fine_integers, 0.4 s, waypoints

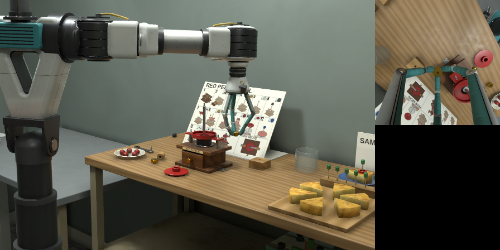R 534 -505 146, 0 0 -100, 8 100 0, 21, tips 0 -16 198, 15 9 199, -15 9 199. Base. Camera -1251 -803 566, 94 25 -21, 26 -96 1
53375,-50511,14559,1268,31381,-53,2097,0,-1621,19813,1456,903,19853,-1494,874,19851,0,0,0

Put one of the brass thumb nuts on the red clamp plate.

53417,-43808,16126,-725,31421,47,636,0,-360,19446,-214,-125,19264,109,-16,19252,-5,-16,0
